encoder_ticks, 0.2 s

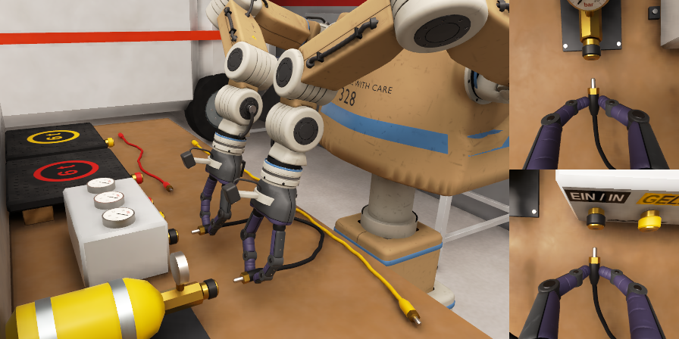R joints 113 -9 -123 88 -56 7 -82, 436 -38 59, 26 1 -97, 0 -100 -1, 10, tips 0 -13 145, 0 14 146. L joints 115 9 -125 104 -55 -1 -86, 434 140 61, 26 0 -96, 1 -100 0, 10, tips 0 13 146, 0 -14 146. Torso joints 470. Base. Camera 716 658 448, -45 -83 -35, -88 47 1
3332,1943,645,3050,1416,2125,1110,10,0,-13,145,0,14,146,3355,2147,620,3235,1420,2041,1064,10,0,13,146,0,-14,146,470,0,0,2048

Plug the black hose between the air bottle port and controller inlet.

3326,1932,635,3001,1414,2151,1090,0,0,1,139,0,-9,135,3348,2142,615,3192,1425,2059,1034,0,0,-2,139,0,9,135,470,0,0,2048
